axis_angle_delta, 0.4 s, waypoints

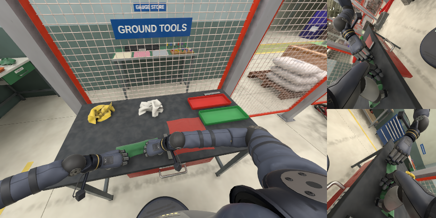R 398 -36 866, 33 0 -94, 6 100 2, 34, tips 15 23 124, 21 75 125, 4 70 125, -13 70 121, -28 72 109. L 389 148 867, 33 -5 -94, 7 100 -2, 34, tips 15 -24 124, 20 -75 124, 4 -70 125, -13 -70 122, -28 -72 109. Base. Head -15 45. Camera 129 -21 1479, 68 -18 -71, -26 -97 0

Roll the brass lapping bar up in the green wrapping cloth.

right position: -1.0 -0.3 0.1; rotation: 0.03 1.00 -0.01 3.1; gripper: 3.0; thumb: 0.0 0.1 0.0; index: 0.0 -0.6 0.1; middle: 0.0 0.0 0.0; ring: 0.0 0.0 0.0; little: 0.0 0.0 0.0
left position: -0.9 0.5 0.0; rotation: 0.15 0.99 -0.01 3.0; gripper: 3.1; thumb: 0.0 -0.1 0.0; index: 0.1 0.6 0.1; middle: 0.0 0.0 0.0; ring: 0.0 0.0 0.0; little: 0.0 0.0 0.0
base: 0.0 0.0 0.0
head: 0.1 0.0
